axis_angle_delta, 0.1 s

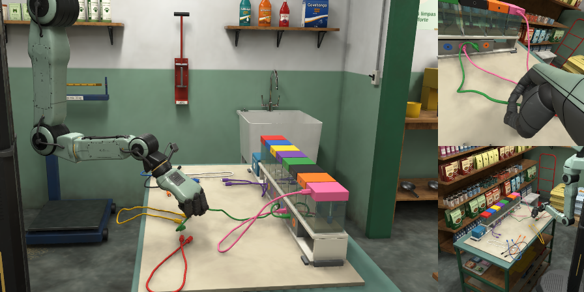R 439 -266 69, 31 15 -94, 43 -90 0, 0, tips 22 49 127, 25 61 130, 8 54 76, -14 52 67. Base. Camera 31 -1440 595, 37 90 -24, 93 -37 2

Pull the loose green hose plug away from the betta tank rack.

position: -0.8 0.5 -3.4; rotation: -0.05 0.00 -1.00 2.6; gripper: 0.1; thumb: 0.5 2.6 -1.7; index: 0.6 -2.4 -1.8; middle: 0.0 0.0 0.0; ring: 0.0 0.0 0.0
base: 0.0 0.0 0.0
